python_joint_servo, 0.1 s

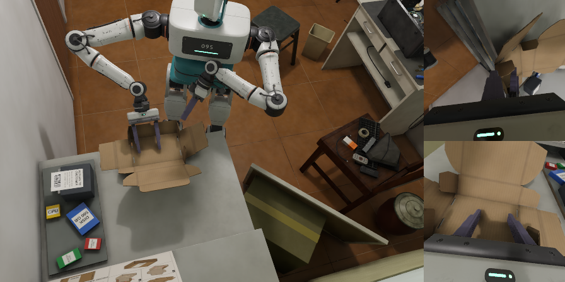R joints 79 68 -106 133 -162 48 -105, 486 -195 860, 72 26 -64, 34 -94 0, 76. L joints 83 14 -97 138 -142 88 30, 333 -62 906, 52 -39 -76, 83 4 55, 0. Torso joints 324. Base. Camera 1146 -33 2144, -49 7 -87, -7 99 12
right.servo_j([1.370, 1.190, -1.853, 2.317, -2.831, 0.839, -1.836])
right.gripper.move(0.076)
left.servo_j([1.441, 0.245, -1.685, 2.407, -2.470, 1.540, 0.527])
left.gripper.move(0.000)
torso.move(0.324)
base.move(0.000, 0.000, 0.000)

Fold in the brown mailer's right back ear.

right.servo_j([1.369, 1.180, -1.862, 2.297, -2.806, 0.837, -1.846])
left.servo_j([1.494, 0.220, -1.544, 2.361, -2.247, 1.597, 0.518])
